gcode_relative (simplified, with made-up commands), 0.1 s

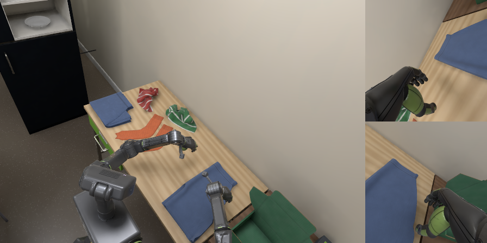R 572 -145 988, -8 0 -100, 99 -11 -8, 61, tips 15 9 124, 21 85 125, 4 85 125, -13 86 122, -28 88 109. L 614 198 993, 9 24 -97, -94 35 0, 61, tips 15 -9 124, 21 -85 125, 4 -85 125, -13 -85 122, -28 -88 109. Base. Camera -90 -434 2217, 49 50 -72, 80 -58 14

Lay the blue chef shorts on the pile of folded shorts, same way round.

T1 G91 G1 X0.8 Y0.1 Z-3.4 A0.0 B-0.2 C1.9 S62.4
T2 G91 G1 X-4.3 Y-16.4 Z-4.2 A-1.2 B0.4 C0.6 S62.0
